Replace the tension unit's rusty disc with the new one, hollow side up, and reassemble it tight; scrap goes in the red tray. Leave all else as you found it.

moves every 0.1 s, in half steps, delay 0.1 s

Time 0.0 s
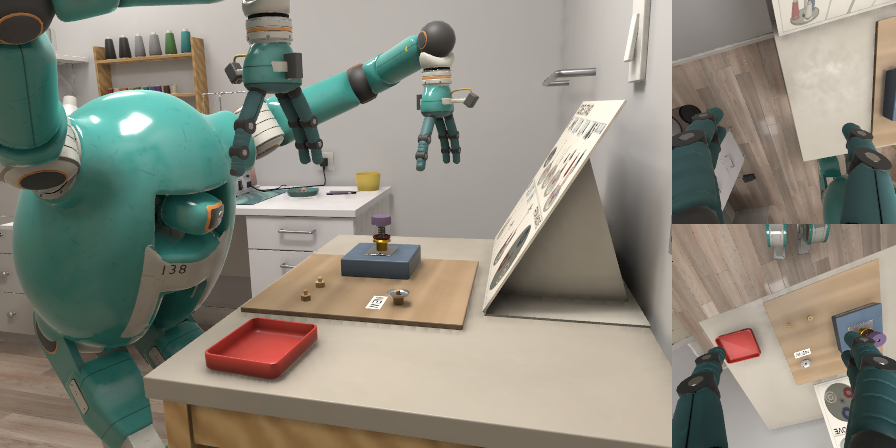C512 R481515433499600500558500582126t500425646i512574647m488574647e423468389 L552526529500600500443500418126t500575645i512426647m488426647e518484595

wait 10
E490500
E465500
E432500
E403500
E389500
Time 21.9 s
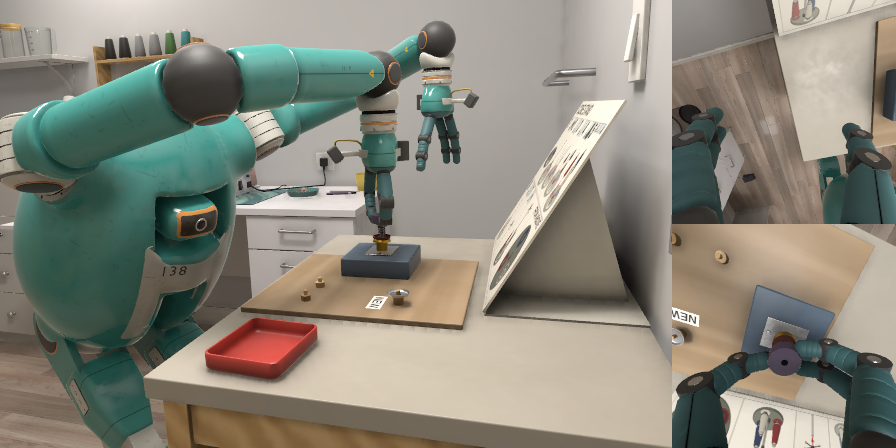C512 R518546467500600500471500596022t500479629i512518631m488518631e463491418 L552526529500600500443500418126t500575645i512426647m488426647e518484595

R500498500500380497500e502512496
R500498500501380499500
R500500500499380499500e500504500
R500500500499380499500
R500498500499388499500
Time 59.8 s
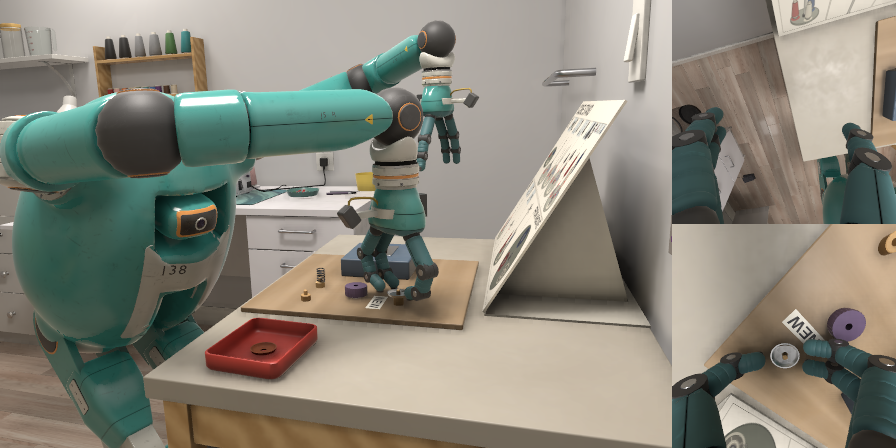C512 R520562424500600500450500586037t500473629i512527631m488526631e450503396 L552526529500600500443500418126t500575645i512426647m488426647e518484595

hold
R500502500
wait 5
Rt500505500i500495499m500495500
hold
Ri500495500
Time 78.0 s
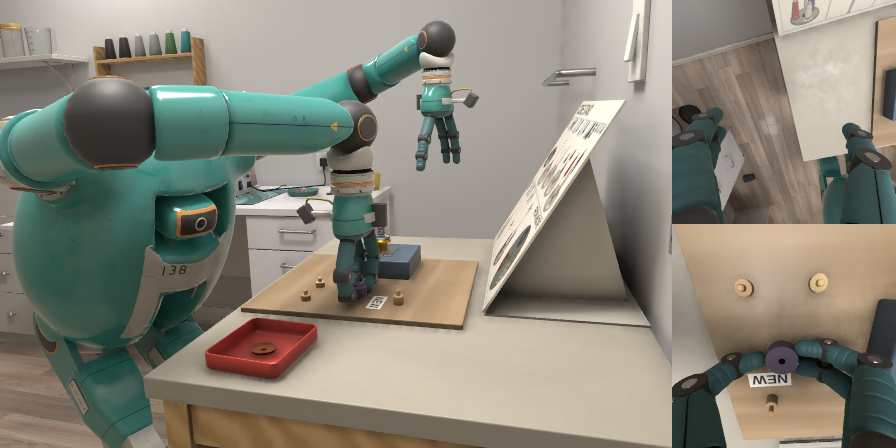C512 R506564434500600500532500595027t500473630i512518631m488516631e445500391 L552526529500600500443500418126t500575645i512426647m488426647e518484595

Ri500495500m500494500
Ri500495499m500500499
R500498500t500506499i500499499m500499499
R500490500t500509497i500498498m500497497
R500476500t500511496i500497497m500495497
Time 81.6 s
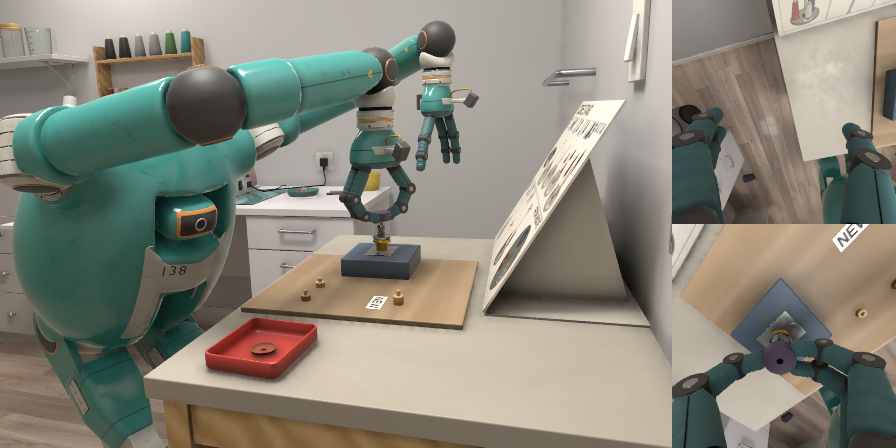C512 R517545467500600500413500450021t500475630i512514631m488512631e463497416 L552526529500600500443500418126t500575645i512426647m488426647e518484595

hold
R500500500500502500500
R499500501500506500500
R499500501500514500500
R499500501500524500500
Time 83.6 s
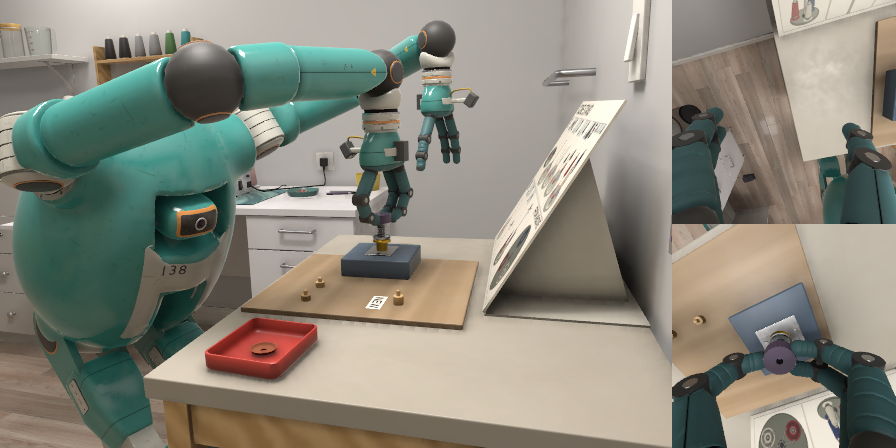C512 R519545467500600500572500569021t500475630i512514631m488512631e463490419 L552526529500600500443500418126t500575645i512426647m488426647e518484595

R500502494501620501500
R499502496501620501500e493484498
R499502496500620500500
R497500497500622500500
R496500496501622501500e494482500
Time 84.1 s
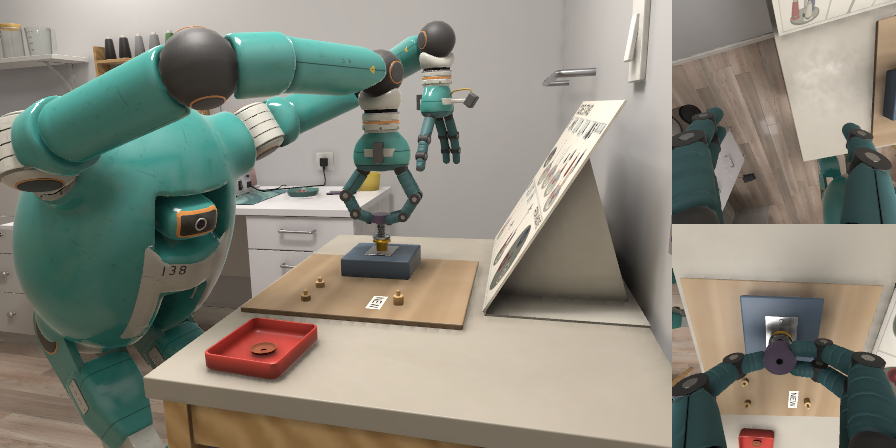C512 R519545466500600500594500466021t500475630i512514630m488512631e462485419 L552526529500600500443500418126t500575645i512426647m488426647e518484595

R495502497501620501500
R494502500500620500500
R494502500500622500500e491474505
R494502502501618501500
R494502502500606503500
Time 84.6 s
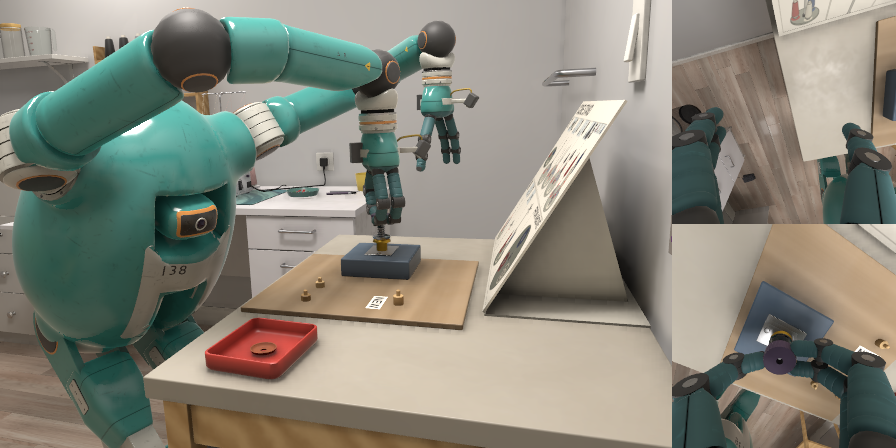C512 R518545466501600500510500401021t500475630i512514630m488512631e460480419 L552526529500600500443500418126t500575645i512426647m488426647e518484595

R496502501501586501500
R497502503500550500500
R499502501500518500500
hold
hold
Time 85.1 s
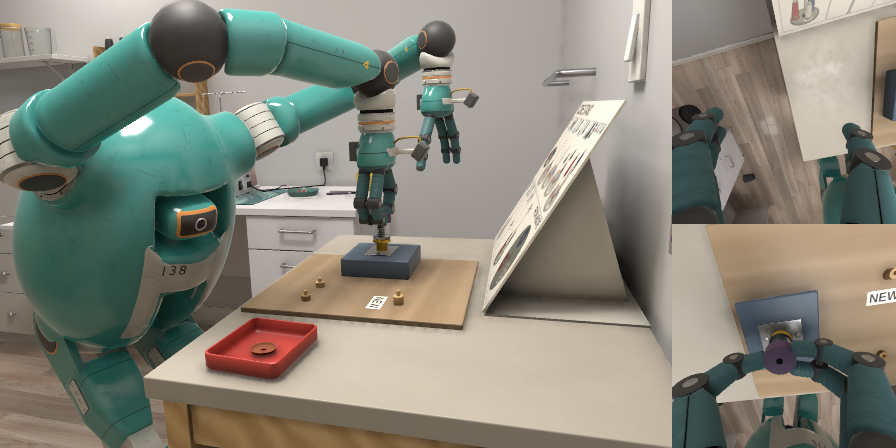C512 R518545466500600500460500409021t500475630i512514630m488512631e459477421 L552526529500600500443500418126t500575645i512426647m488426647e518484595

Rt500504498i500497499m500497499
R499502501500498500500t500499500i500499500m500499500
R499502501500494500500t500498500i500501500m500501500
R499502501500486500500t500497500i500503500m500503500
R500502500500466500500t500497500i500504500m500504500e500500500
R501500499500440500500t500495500i500510500m500512500
R504498499499412499500t500497500i500509500
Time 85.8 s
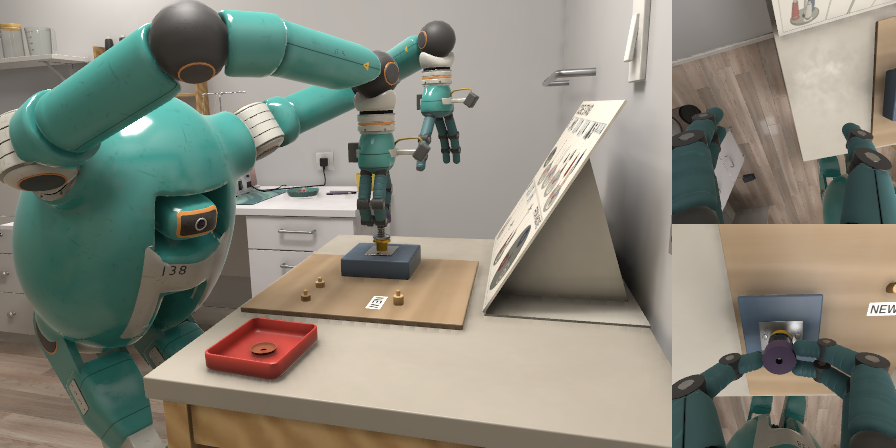C512 R517546466500600500484500401030t500470630i512518631m488517631e459478420 L552526529500600500443500418126t500575645i512426647m488426647e518484595

R504500499499390499500t500502500i500506500
R506500500499382499500t500505500e506522495
R506500500501380499500
R504500502500380500500e504514499
R503500503499380499500
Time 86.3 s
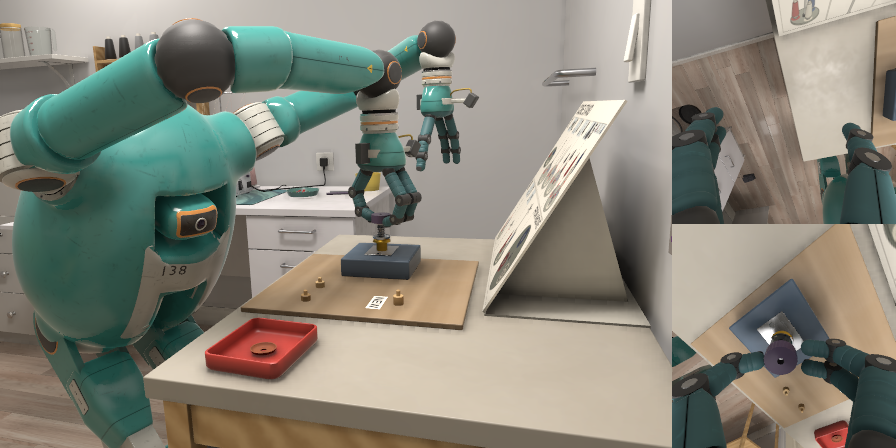C512 R519546466500600500578500438034t500473630i512524631m488525631e461484419 L552526529500600500443500418126t500575645i512426647m488426647e518484595

R503500503499378499500
R501500501500380500500e506520498
R501500501500380500500
R500500503501380499500e503512497
R497500503499380499500
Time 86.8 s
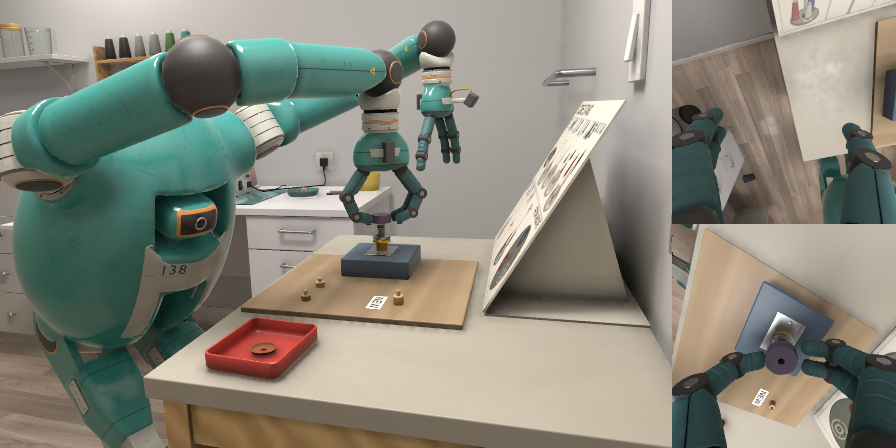C512 R519546467500600500590500543034t500474630i512524631m488525631e462489418 L552526529500600500443500418126t500575645i512426647m488426647e518484595

R497498503499378499500
R499502501500378500500e504516499
R500500500500380500500
R499500501499380499500e503510500
R499502501499380499500
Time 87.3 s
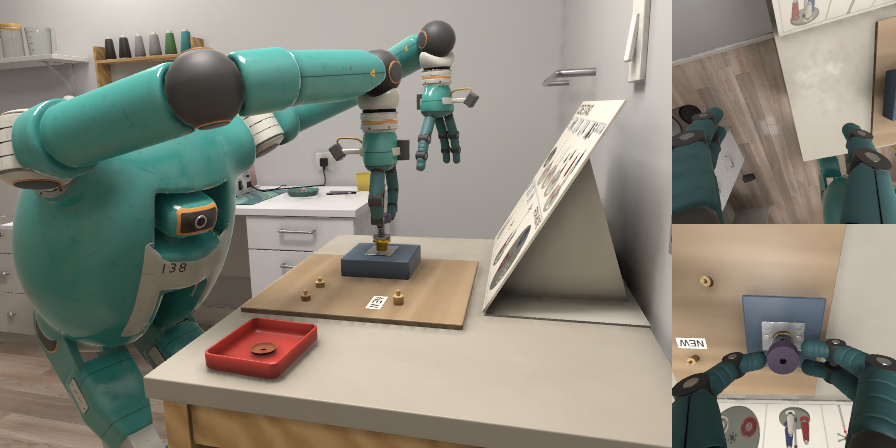C512 R518546467500600500501500600034t500474630i512524631m488525631e463492418 L552526529500600500443500418126t500575645i512426647m488426647e518483595

R499500499499380499500e500508497
R499498499500380500500
R499500499500380500500
R500500500500380500500e500506500
R501500499499378499500
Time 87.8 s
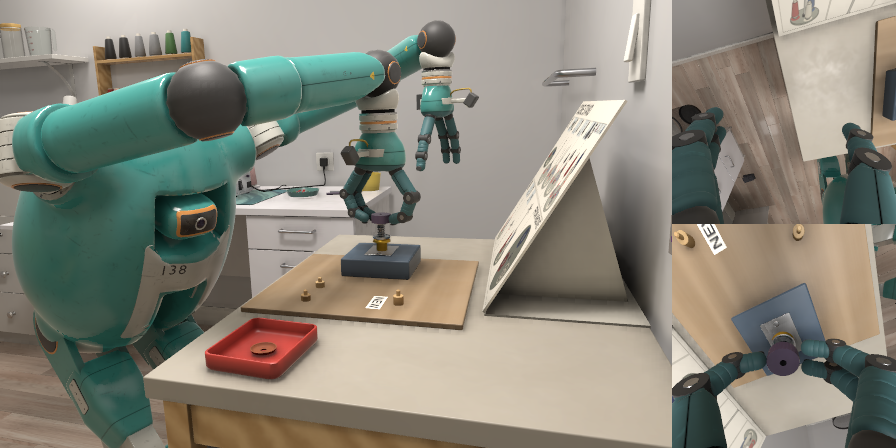C512 R518546467500600500411500545034t500474630i512524631m488525631e463495417 L552526529500600500443500418126t500575645i512426647m488426647e518484595

R501500499500378497500
R500502500500380500500e501506499
R500500500500388500500
R500498500499428499500
R500500500
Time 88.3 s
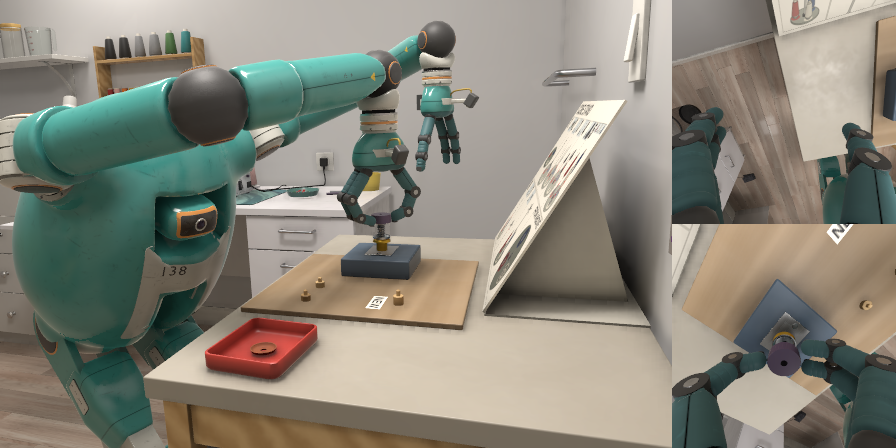C512 R518546467500600500413500452034t500474630i512524631m488525631e464497417 L552526529500600500443500418126t500575645i512426647m488426647e518484595

R500500500500496500500
hold
hold
R500500500500504500500t500505500i500496500m500495500
R500500500500506500500i500495500
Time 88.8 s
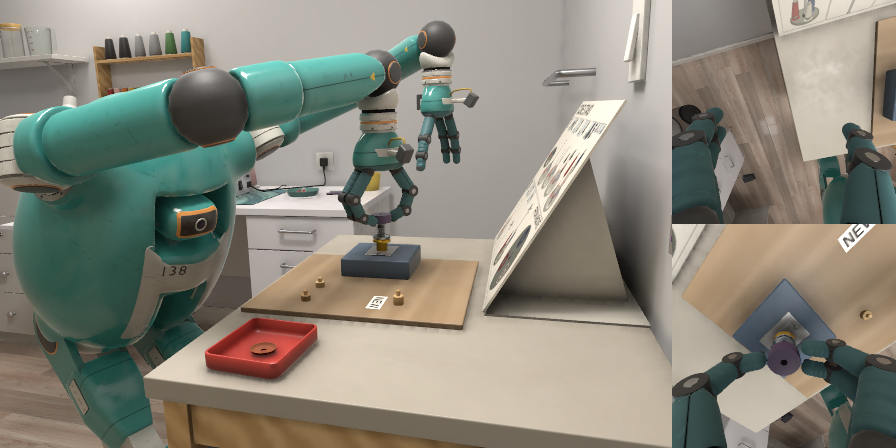C512 R518546467500600500413500451033t500475630i512524631m488524631e464497417 L552526529500600500443500418126t500575645i512426647m488426647e518484595

R501500499500514500500t500505500i500495500m500494500
R501500499500526500500t500499500i500495500m500494500
R500500500500548500500t500498499i500495500m500494499
R500500500500572500500i500498500m500500499
R500500500500596500500t500502499i500499499m500498499e499488499
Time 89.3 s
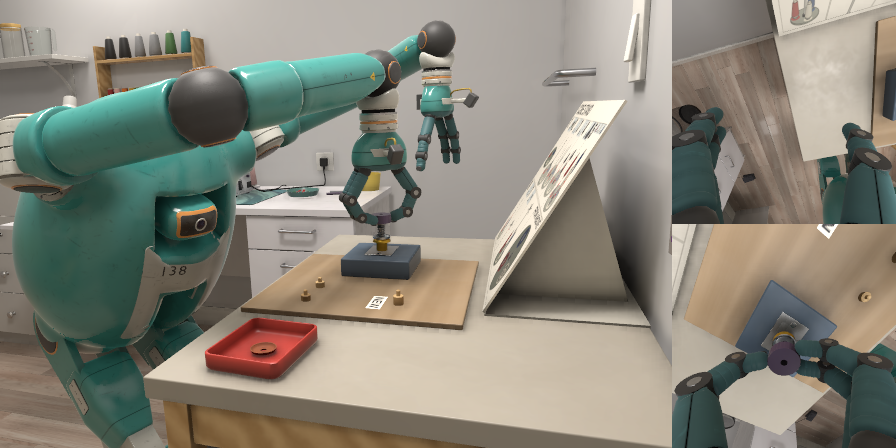C512 R518546467500600500401500484025t500476630i512518631m488518631e464497417 L552526529500600500443500418126t500575645i512426647m488426647e518484595

R501500499501612501500t500505498i500497498m500497498
R501500499501618501500t500507497i500496497m500494497
R500502500501620501500e500492503
R500500500501622501500t500506498i500494498m500493498
R500500500501622501500e499488501
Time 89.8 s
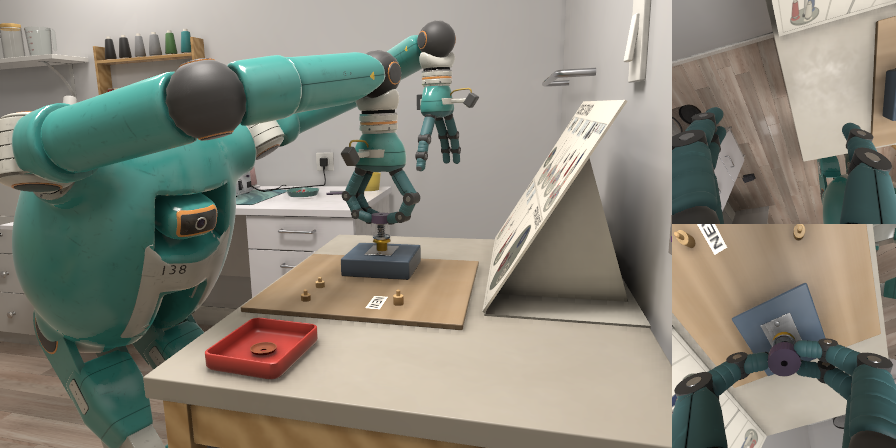C512 R518546467500600500439500579022t500479629i512518630m488518630e463494417 L552526529500600500443500418126t500575645i512426647m488426647e518484595

R500500500500622500500
R500500500499620501500e496486501
R500500500501620501500m500494497
R500500500501622501500e494484500
R500500500501622501500
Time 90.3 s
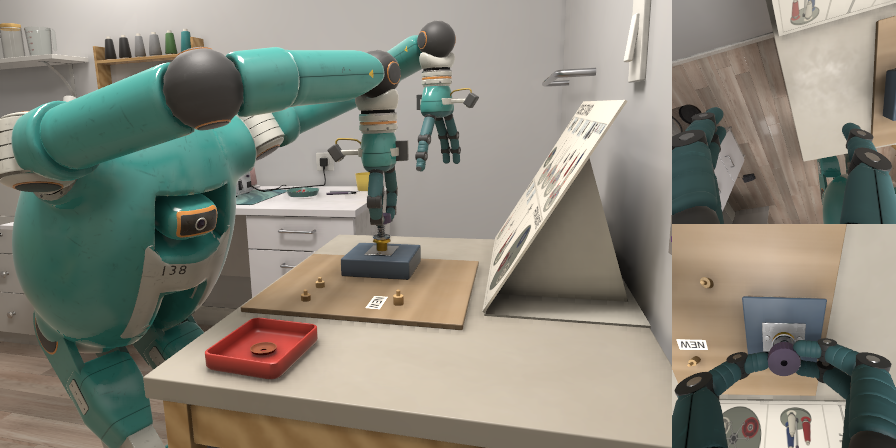C512 R518546467500600500545500589022t500478629i512517630m488518631e462490417 L552526529500600500443500418126t500575645i512426647m488426647e518484595

R499500499501620501500
R499500499501620501500e499488501
R500500500501620501500
R500500500500622500500e497480505
R499500501500622500500
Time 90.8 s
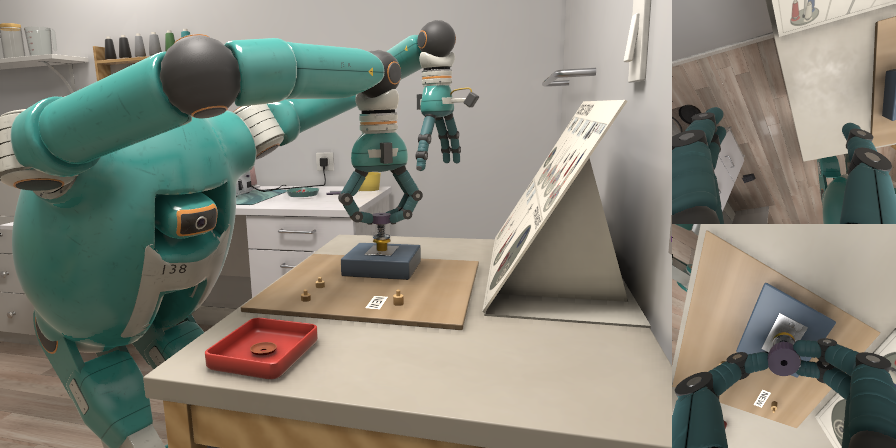C512 R518546467500600500599500510022t500479629i512517630m488518631e462488418 L552526529500600500443500418126t500575645i512426647m488426647e518484595

R499500501501620501500e496482504
R499502501501620501500
R499500501501622501500e495478507
R499500501501622501500
R499502501501620501500
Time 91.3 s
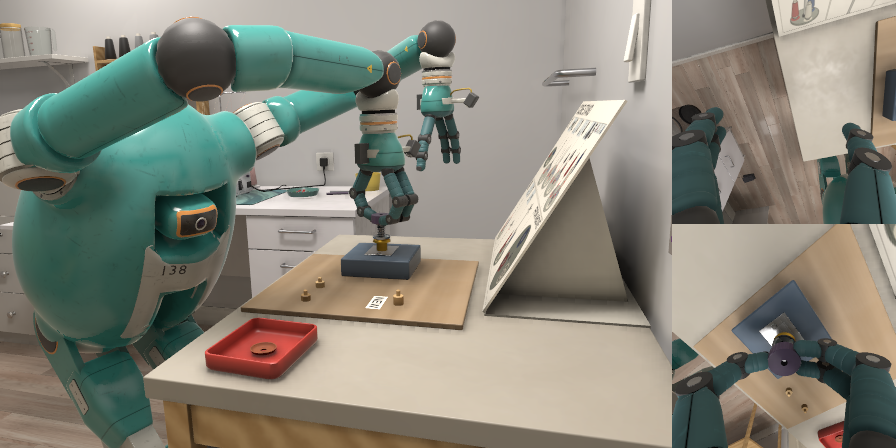C512 R518546467500600500542500409022t500479629i512517630m488518631e460482420 L552526529500600500443500418126t500575645i512426647m488426647e518484595

R499502501499618501500e495480510
R499500501499606501500
R499500501500586500500
R500500503500550500500
R500500503500518500500
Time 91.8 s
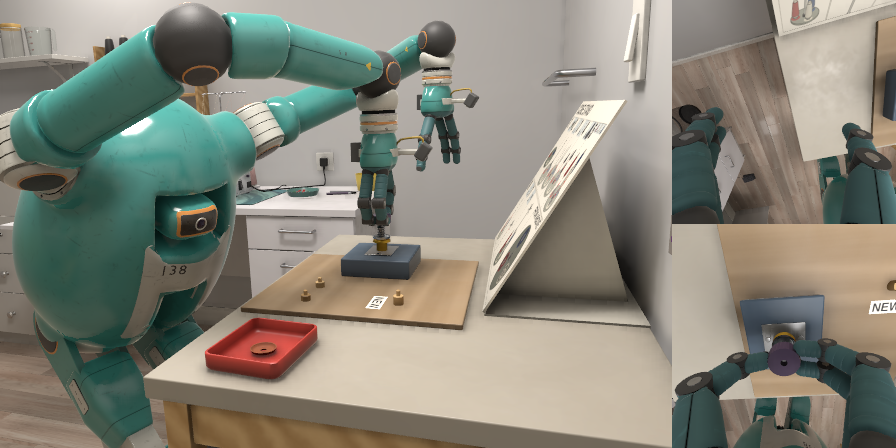C512 R518546467500600500461500408022t500479629i512517630m488518630e460478422 L552526529500600500443500418126t500575645i512426647m488426647e518484595

hold
hold
Rt500503499i500497499m500497499
R499500501500496500500t500499500i500499500m500499500
R499500501500494500500t500498500i500501500m500501500
R499502501500488500500t500497500i500503500m500503500
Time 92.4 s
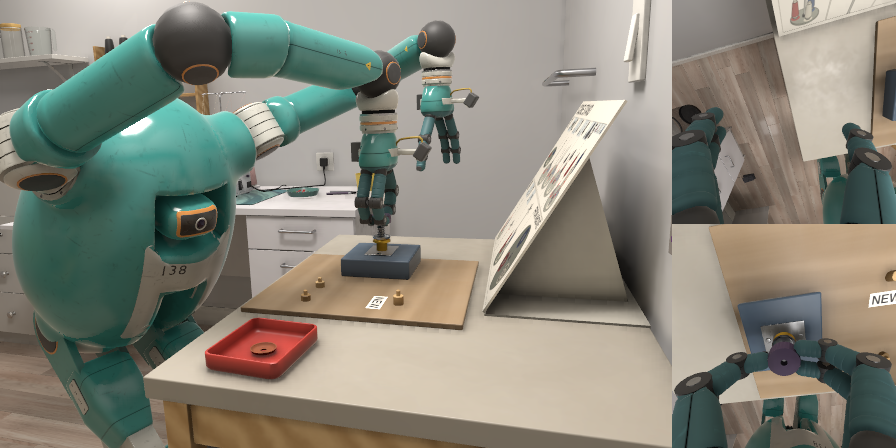C512 R518546467500600500461500408024t500477629i512518631m488518631e460478421 L552526529500600500443500418126t500575645i512426647m488426647e518484595

R500502503500466500500t500496500i500504500m500504500e500502500
R501500501500438500500t500496500i500506500m500506500
R500500500500410500500t500499500i500506500
R500500500501392499500i500504500m500503500e504520489
R499500499501384499500i500501500
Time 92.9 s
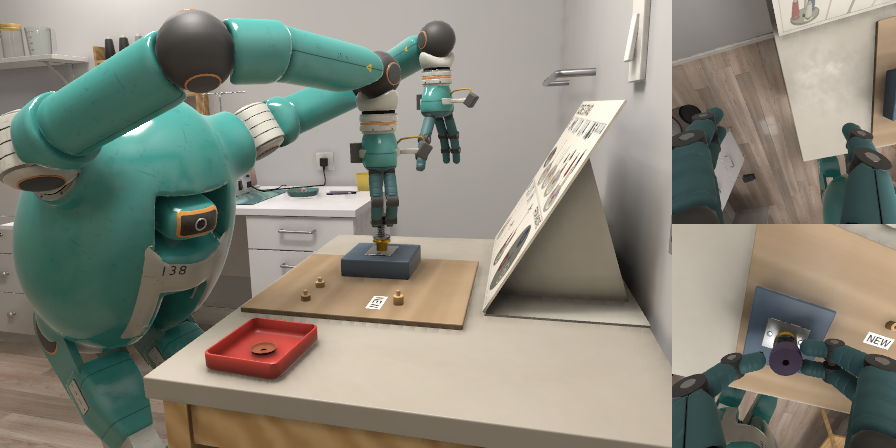C512 R518546467500600500523500403034t500474629i512525631m488524631e460481420 L552526529500600500443500418126t500575645i512426647m488426647e518484595

R501498499499380499500e502516493
R500500497499378499500
R500500500499380499500e503516495
R499500499500380500500
R500500500500380500500e504512499
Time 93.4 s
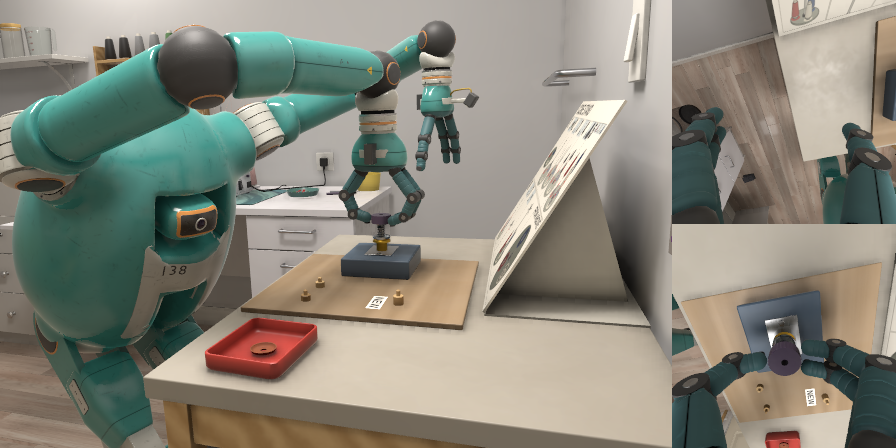C512 R518546467500600500594500467033t500474629i512525631m488524631e461485419 L552526529500600500443500418126t500575645i512426647m488426647e518484595

R501502499500380500500
R500500500500378497500
R500500500500378497500e503518495
R501500499499380499500
R500500500499380499500e504508502
